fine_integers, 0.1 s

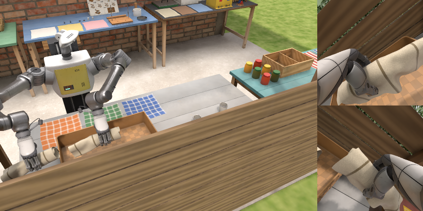R 795 -295 198, 0 0 -100, 100 1 0, 51, tips 13 15 134, 25 83 135, 10 80 142, -12 85 132. L 781 40 198, 0 1 -100, -100 0 0, 54, tips 11 -5 134, 25 -76 136, 7 -76 136, -11 -77 132. Base. Camera 1759 -72 1188, -71 33 -62, 42 91 0
79453,-29460,19841,-22113,-22300,60,5067,1273,1490,13404,2459,8338,13537,991,8016,14171,-1152,8532,13154,78123,3995,19776,-22248,22143,86,5423,1122,-543,13361,2517,-7611,13618,693,-7562,13641,-1150,-7683,13198,0,0,0

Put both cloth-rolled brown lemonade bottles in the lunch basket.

79355,-29407,20120,-22124,-22316,74,3566,1780,5936,12101,2356,7286,13358,574,4438,12870,-1155,8015,13111,78044,4034,20015,-22255,22147,87,3967,1521,-4737,12661,2253,-5269,12883,634,-6053,13119,-1151,-6997,12973,-10,-125,1
